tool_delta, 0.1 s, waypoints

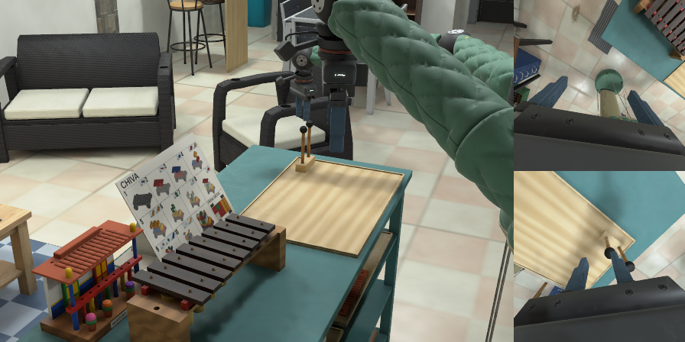R 162 768 2207, 0 100 0, -43 0 90, 41. L 125 367 981, 0 100 0, 7 0 100, 110. Base. Camera 1003, 0 41 91, 100 0 0

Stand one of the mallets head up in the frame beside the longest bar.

R481522518499499493500 L500500500500500500500 B500501500
